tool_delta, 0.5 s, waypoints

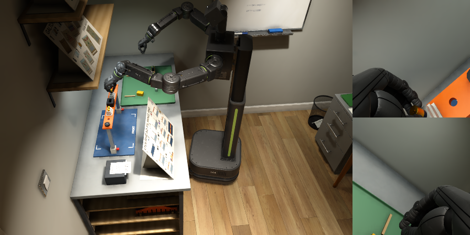R -264 1133 1892, 0 100 1, -100 0 7, 0, tips 13 37 104, 20 44 105, 4 43 105, -8 35 50, -18 33 46. L -415 1101 1399, -3 100 -1, 100 3 6, 6, tips 12 -30 104, 21 -49 105, 6 -48 105, -8 -36 47, -18 -35 43. Base. Camera 1386, -1 69 72, 100 2 0

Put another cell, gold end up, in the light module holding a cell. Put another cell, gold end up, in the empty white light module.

R500500500500500500500t500503499i500499500m500498500r500500500l500500500 L500500510500500500494t501488496i498508497m500506498r500500500l501501501
